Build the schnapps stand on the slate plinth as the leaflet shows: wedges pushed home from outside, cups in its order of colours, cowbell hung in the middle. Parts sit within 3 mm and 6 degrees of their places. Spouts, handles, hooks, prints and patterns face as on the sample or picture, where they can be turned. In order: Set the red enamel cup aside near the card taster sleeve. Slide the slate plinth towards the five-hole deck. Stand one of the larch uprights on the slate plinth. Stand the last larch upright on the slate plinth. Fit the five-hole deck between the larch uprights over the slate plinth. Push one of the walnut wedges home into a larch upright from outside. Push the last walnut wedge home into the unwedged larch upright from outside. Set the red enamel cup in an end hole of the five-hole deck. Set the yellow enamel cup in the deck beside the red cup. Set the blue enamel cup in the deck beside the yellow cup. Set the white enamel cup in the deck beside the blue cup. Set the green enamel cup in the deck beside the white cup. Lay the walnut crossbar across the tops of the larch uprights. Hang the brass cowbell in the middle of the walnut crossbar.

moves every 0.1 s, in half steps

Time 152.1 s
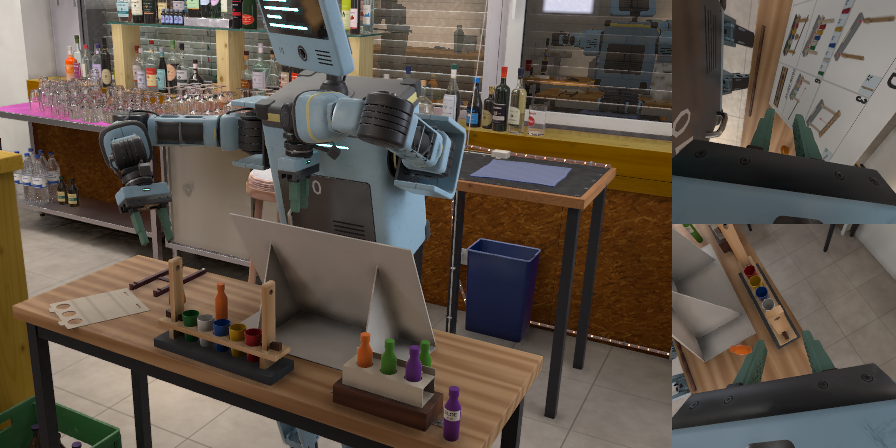C518 R401640651538579451424496435051e366596753 L480627675500600500452500412027e525563613

R421518559488504480500
R436520548494502489500
R457514533
R476510516
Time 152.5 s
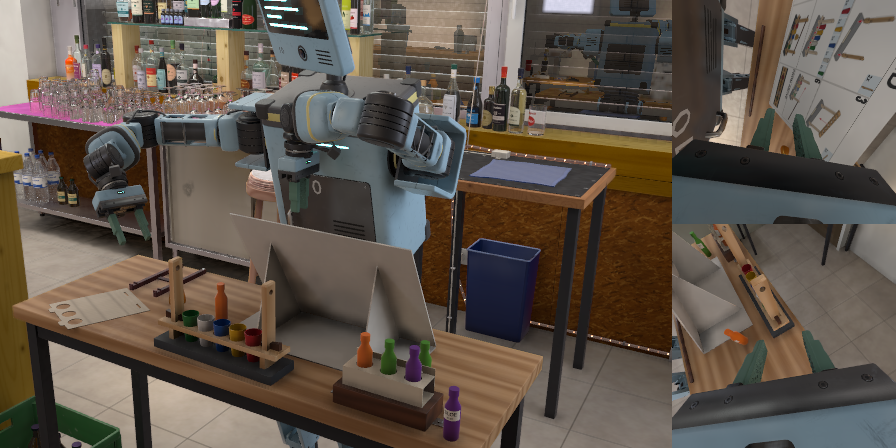C518 R387643661544571445422500437051e368598768 L480627675500600500452500412027e525563613

R491504505500500500500
hold
hold
hold
B498504500
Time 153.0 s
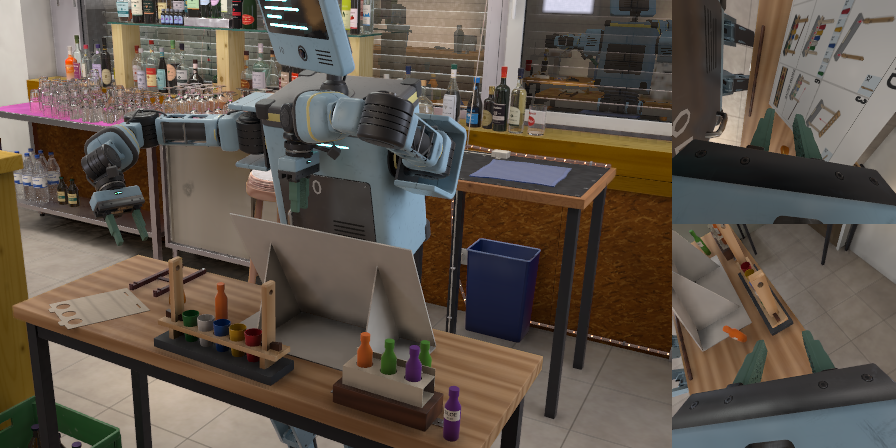C518 R386643662544571445422500437051e368598768 L480627675500600500452500412027e525563613

B494510500
B489517500
R506498500 B485523499
B482528499
